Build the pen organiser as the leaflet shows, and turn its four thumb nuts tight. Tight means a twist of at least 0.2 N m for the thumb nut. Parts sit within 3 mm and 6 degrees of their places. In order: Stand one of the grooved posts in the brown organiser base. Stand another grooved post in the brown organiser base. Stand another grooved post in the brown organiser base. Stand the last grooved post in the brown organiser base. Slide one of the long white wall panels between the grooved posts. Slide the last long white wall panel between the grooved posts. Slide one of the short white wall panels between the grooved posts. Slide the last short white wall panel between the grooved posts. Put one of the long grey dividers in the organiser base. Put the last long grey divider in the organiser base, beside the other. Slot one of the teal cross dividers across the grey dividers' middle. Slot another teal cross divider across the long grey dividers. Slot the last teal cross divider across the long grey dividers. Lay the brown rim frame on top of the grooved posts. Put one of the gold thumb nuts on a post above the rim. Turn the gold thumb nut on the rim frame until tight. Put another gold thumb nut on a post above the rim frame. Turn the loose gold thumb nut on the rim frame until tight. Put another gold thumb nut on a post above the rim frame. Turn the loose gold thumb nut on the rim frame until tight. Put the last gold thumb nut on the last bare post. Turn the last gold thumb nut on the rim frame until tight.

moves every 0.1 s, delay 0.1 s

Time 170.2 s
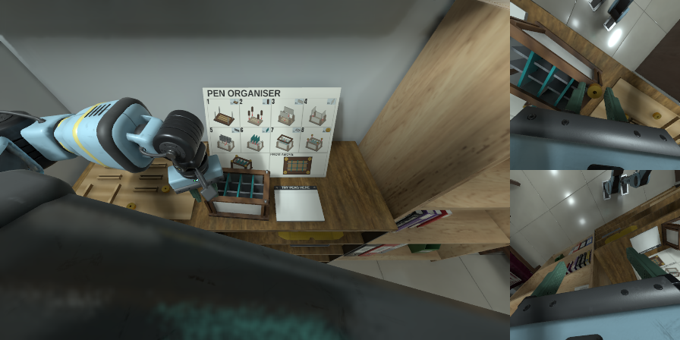C553 R589545266499600499403499526110e627496199 L465605311501600500410501457035e388555310 E515553

L500500500500447501500
L500500500500447500500
L500499500500446500500
L500500500500446500500e500501499
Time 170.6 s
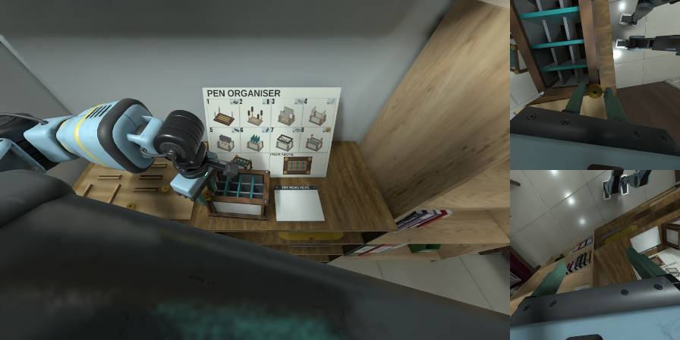C553 R589545266499600499403499526110e627496199 L465605311501600500469501405035e388556310 E515553

L500500500500447500500
L500500500500447500500
L500500500500447500500
L500499500500447501500
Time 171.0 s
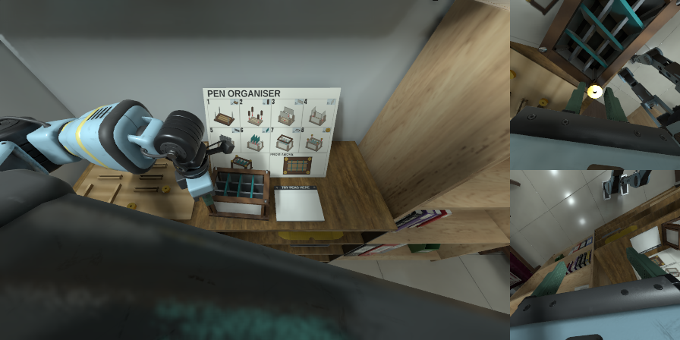C553 R589546266499600499403499526110e627496199 L466605311501600500548500412035e388558310 E515553

L500500500500447501500e501501501
L500500500500447500500
L500500500500447500500
L500500499500447500500
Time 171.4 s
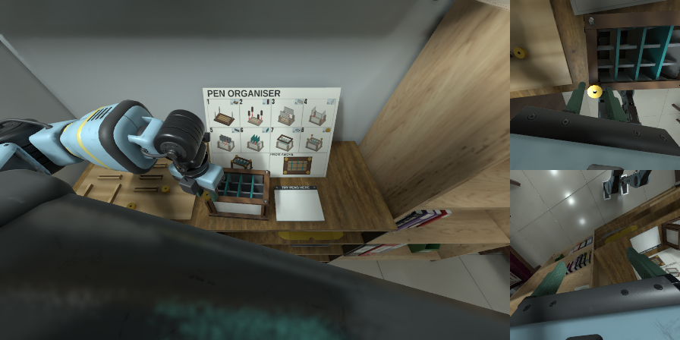C553 R589545266499600499403499526110e627496199 L466605311501600501597500475035e389559310 E515553

L500499500500447500500
L500500500500447500500e500502500
L500500500500447500500
L500500500499449500500
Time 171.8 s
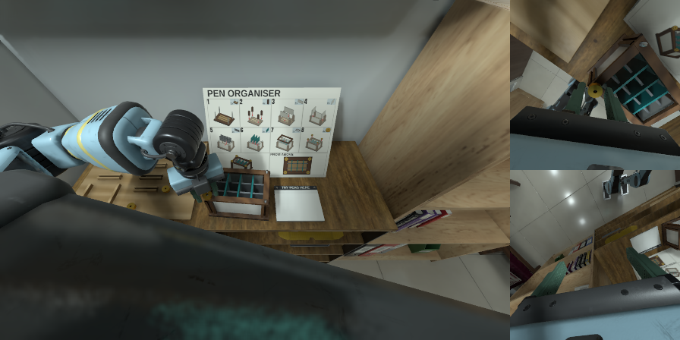C553 R589545266499600499403499526110e627496199 L465605311501600501585499553035e389561309 E515553

L500499500499458500500
L500500500500469501485
L500500500500482501500
L501500500500492500500
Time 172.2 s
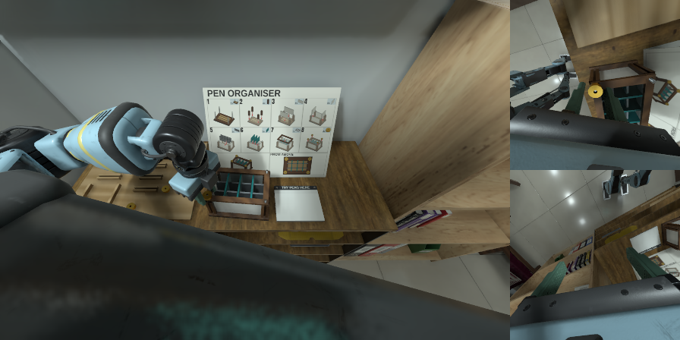C553 R589545266499600499403499526110e627496199 L465605311500600500543500590028e389562309 E515553

hold
hold
L500500500500500500496
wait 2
L500500500500523500500
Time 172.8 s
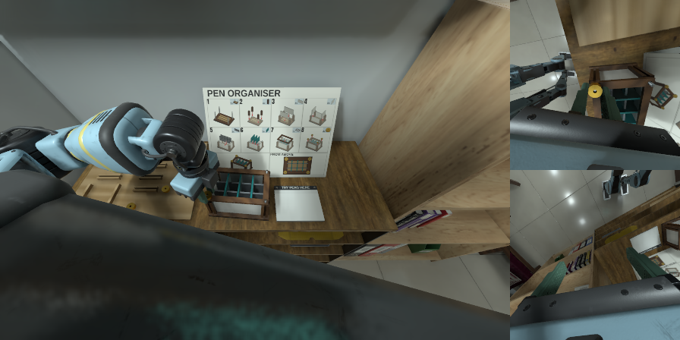C553 R589545266499600499403499526110e627496199 L466605311501600500539499592024e389563309 E515553

L500500500500546500500e499493501
L500500500500553500500
L500500500500553500500
L500500500500554499500
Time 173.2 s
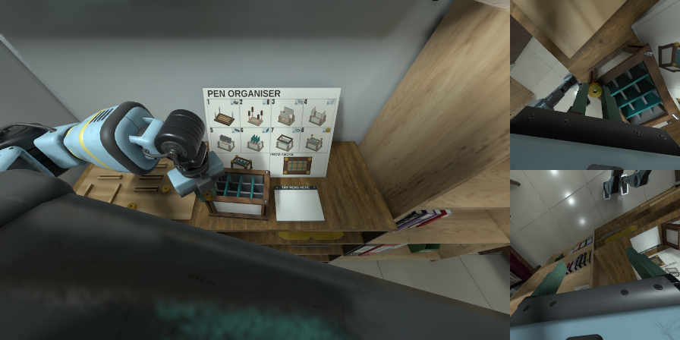C553 R589546266499600499403499526110e627496199 L466605312500600500587500550024e389561310 E515553

L500500500500554499500
L500500500500554500500e499494501
L500500500500554500500
L500500500500554499500
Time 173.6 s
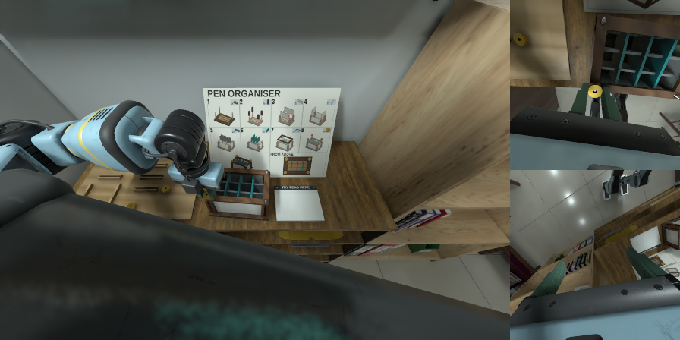C553 R589546266499600499403499526110e627496199 L466605312500600500595500470024e389560310 E515553

L500500500500554499500
L500500500500554500500
L500500500500554500500e500494502
L500500500500553500500
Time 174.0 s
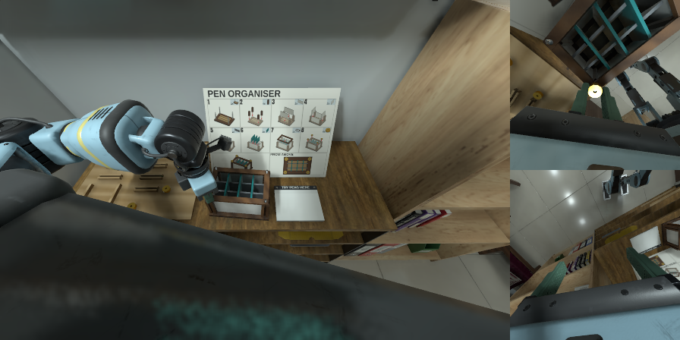C553 R589546266499600499403499526110e627496199 L466605312500600500543500410024e389558310 E515553

L500500500500554499500
L500500500500554499500
L500500500500554500500
L500500500500554500500e500494501
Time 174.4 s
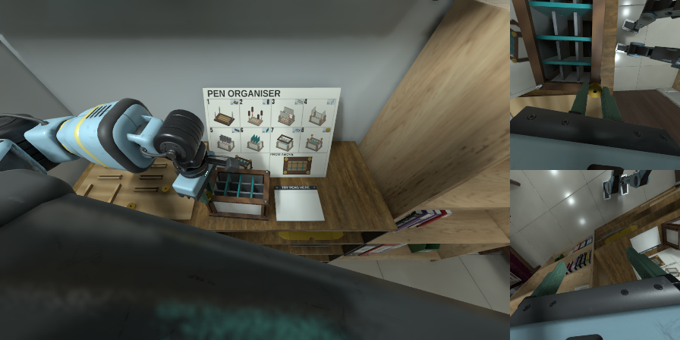C553 R589545266499600499403499526110e627496199 L466605311501600500464501407024e388556310 E515553

L500500500500554500500
L500500499500554500500
L500500499500554499500
L500500499500554499500
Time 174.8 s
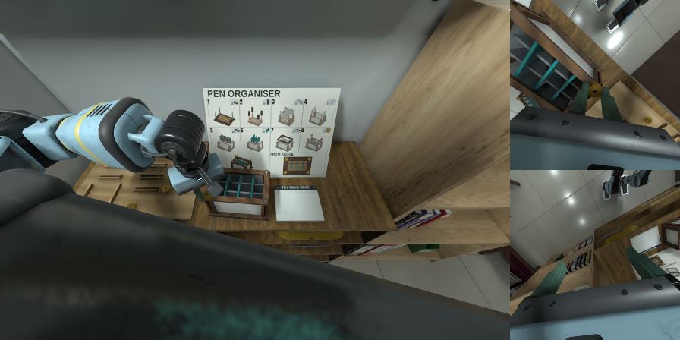C553 R589546266499600499403499526110e627496199 L466605312500600501407501463024e388555311 E515553

L500500499500554500500e500494502
L500500499500554500500
L500500499500554500500
L500500499500554500500
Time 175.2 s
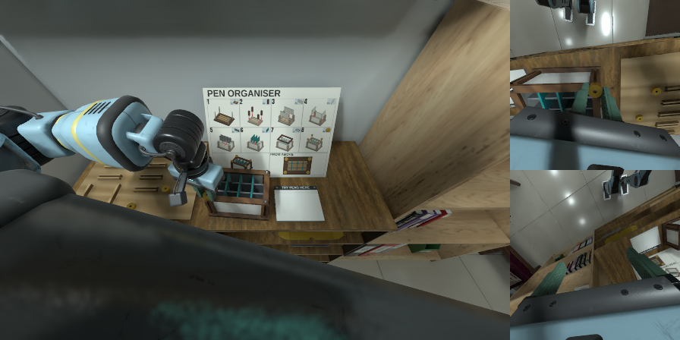C553 R589545266499600499403499526110e627496199 L466605311501600501410501543024e388553311 E515553

L500500499500552500500
L500500499500542500500
L500500499500530500511
L500500499500515500500
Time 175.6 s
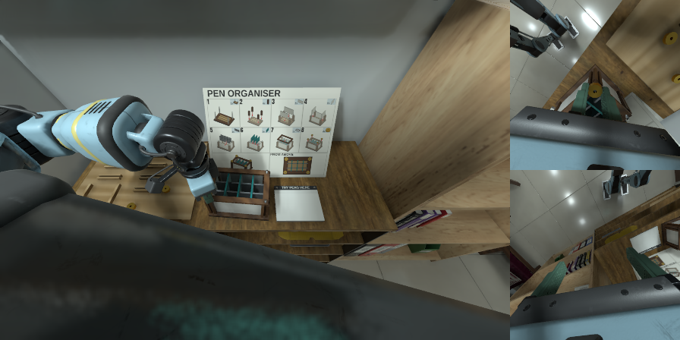C553 R589545266499600499403499526110e627496199 L466605311501600500459500591024e388552311 E515553

L500500500500498500500
L500500500500476500500e499498500
L500500500500456500500
L500500500500448500500
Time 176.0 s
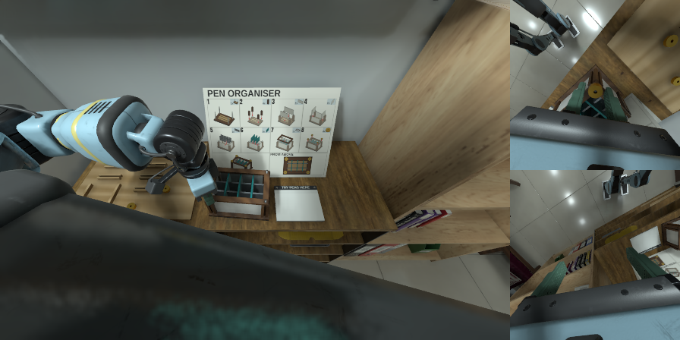C553 R589545266499600499403499526110e627496199 L466605311501600500444500583035e388552311 E515553

L500500500500447500500
L500500500500447500500
L500500500500447500500e500501500
L500500501500447500500
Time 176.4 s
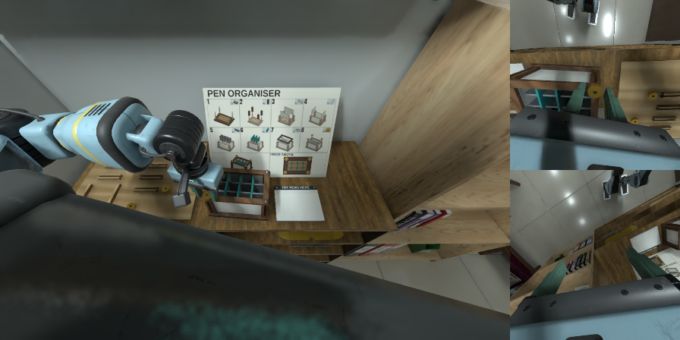C553 R589545266499600499403499526110e627496199 L466605311501600501401501516035e388554311 E515553

L500500501499447500500
L500500500499447500500
L500500499500447501500e501501500
L500500500500447501500
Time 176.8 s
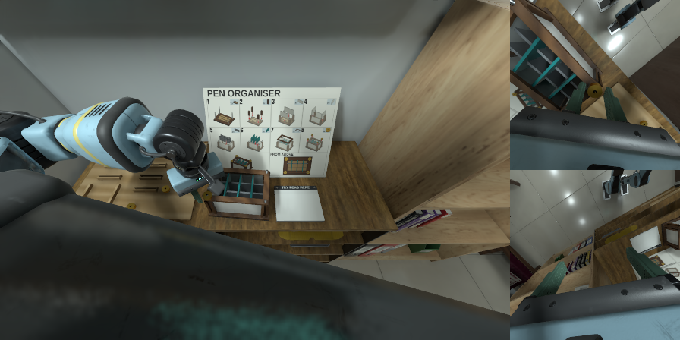C553 R589545266499600499403499526110e627496199 L466605311501600500420501440035e388555310 E515553

L500500501500447500500
L500501500500446500500
L500500500500446500500
L500500500500447500500e500501500
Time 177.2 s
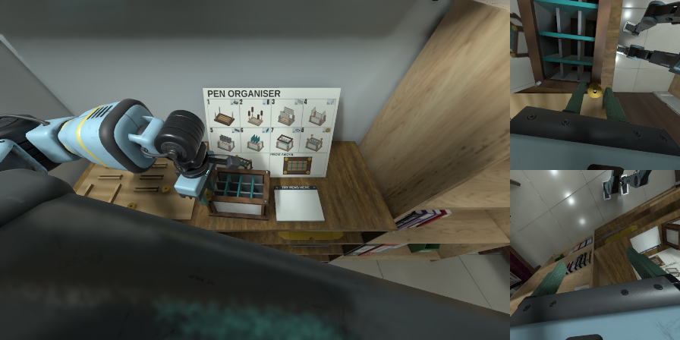C553 R589546266499600499403499526110e627496199 L466605312501600500490500401035e388557310 E515553

L500500500500447501500
L500500500500447501500
L500500500500447500500
L500500500500447500500
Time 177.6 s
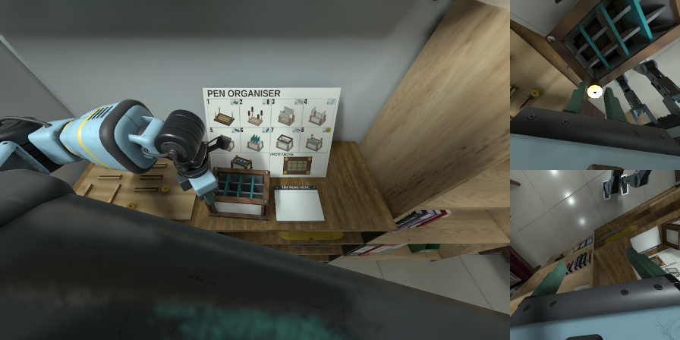C553 R589545266499600499403499526110e627496199 L466605311500600500565500424035e389558310 E515553

L500500499500447500500e500502500
L500500500500447500500
L500500500500447501500
L500500500500447501500
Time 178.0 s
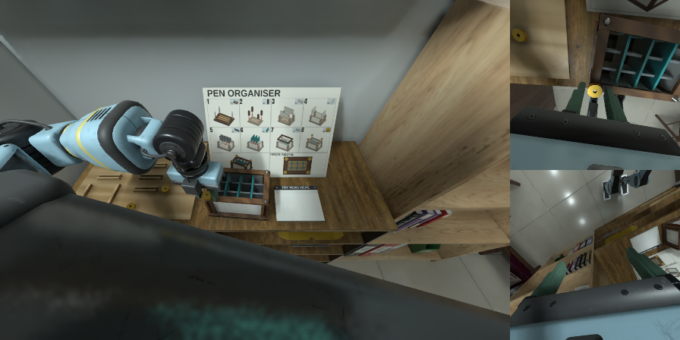C553 R589545266499600499403499526110e627496199 L465605311501600500600499495035e388559310 E515553

L500500500500447500500
L500500500500447500500e500502499
L500500500500449500500
L500500500500458500500
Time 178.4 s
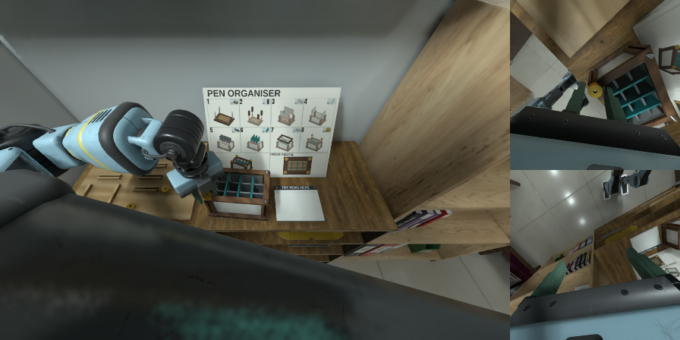C553 R589545266499600499403499526110e627496199 L466605311501600501573499568035e389561309 E515553

L500500500499469500486
L500500500500482500500
L500500500500492500500
hold
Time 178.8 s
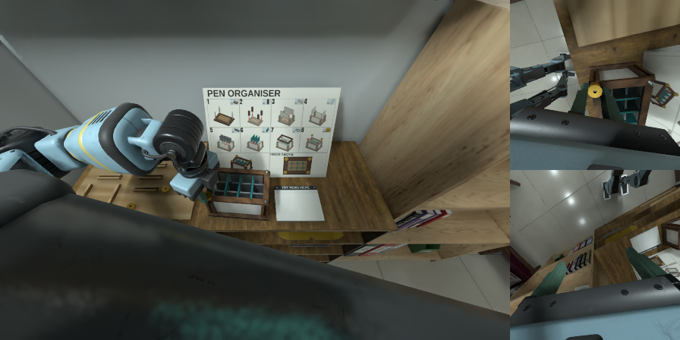C553 R589545266499600499403499526110e627496199 L466605311501600501540499592024e389563309 E515553

hold
L500500500500523500496
L500500500500546500500e500494502
L500500500500553500500
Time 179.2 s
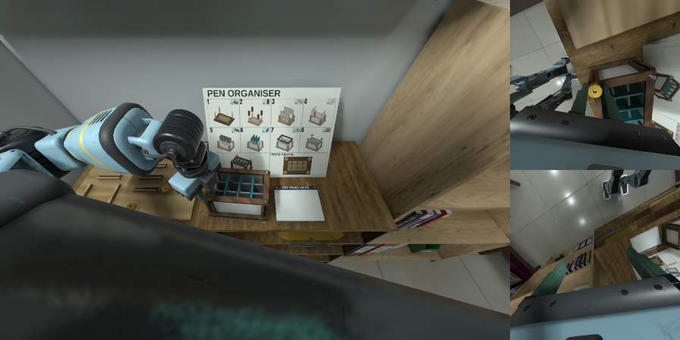C553 R589545266499600499403499526110e627496199 L466605311501600500560499580024e389563309 E515553

L500500500500553500500
L500500500500554500500
L500500500500554500500
L500500500500554499500e499493501
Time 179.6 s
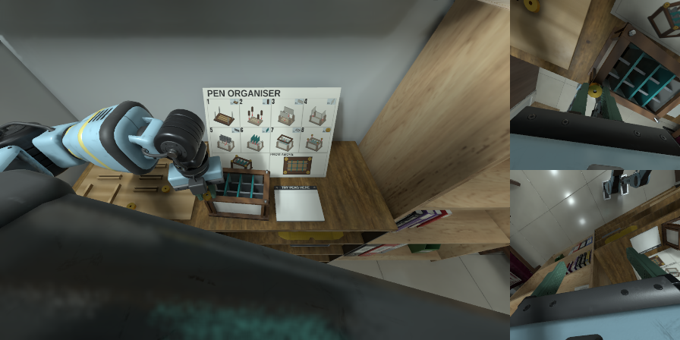C553 R589545266499600499403499526110e627496199 L466605311500600500599500511024e389561310 E515553

L500500500500554499500
L500500500500554499500
L500500500500554499500
L500500500500554499500
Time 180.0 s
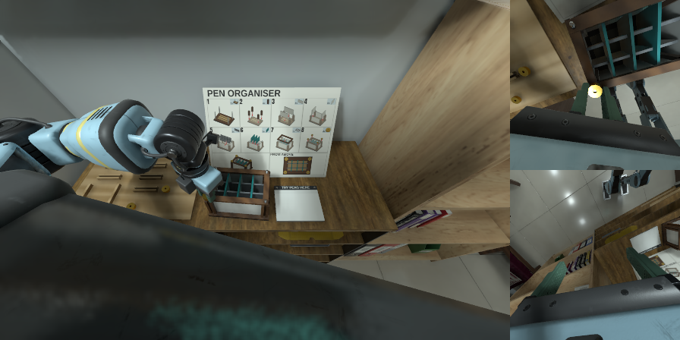C553 R589545266499600499403499526110e627496199 L466605311500600500576500434024e389558310 E515553

L500500500500554500500e499494501
L500500500500553500500
L500500500500553499500
L500500500500554499500
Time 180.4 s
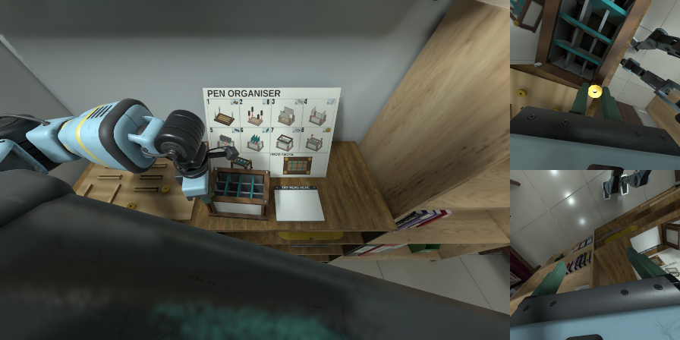C553 R589545266499600499403499526110e627496199 L466605311500600500504500400024e389557310 E515553

L500500500500554500500
L500500500500554500500e500494501
L500500500500554500500
L500500500500554499500
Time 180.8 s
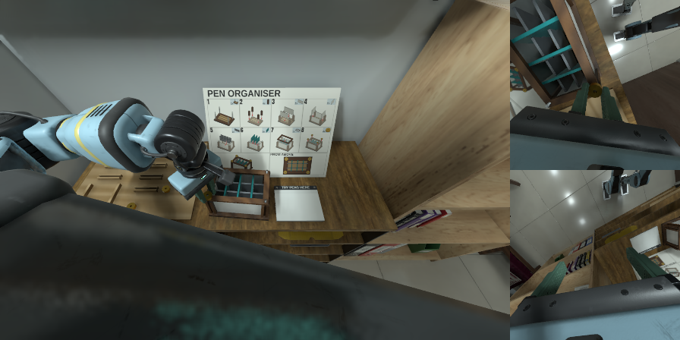C553 R589545266499600499403499526110e627496199 L466605312500600500429501429024e388556311 E515553

L500500500500554499500
L500500500500554500500
L500500500500554500500e500494502
L500500500500554499500
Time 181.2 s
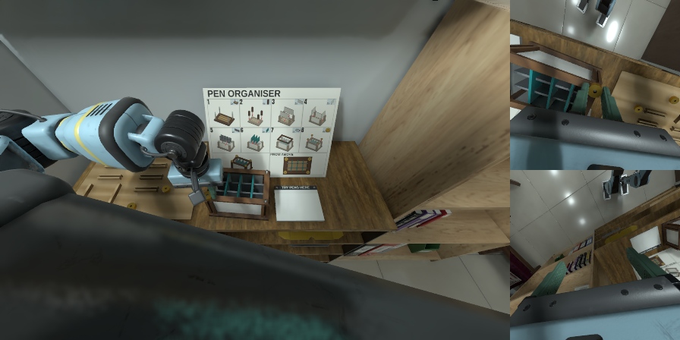C553 R589546266499600499403499526110e627496199 L466605312501600500400501504024e388555311 E515553

L500500500500554499500
L500500500500554500500
L500500500500552500500
L500500500500542500500
